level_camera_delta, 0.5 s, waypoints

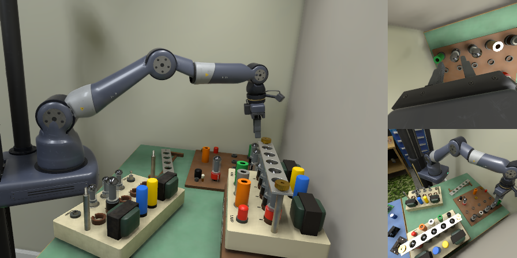R 263 310 1048, 16 98 6, -8 7 -99, 41. Base. Camera 1255, 2 29 96, 100 -7 0

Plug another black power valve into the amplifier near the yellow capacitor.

R498501501476396495500 B500500500
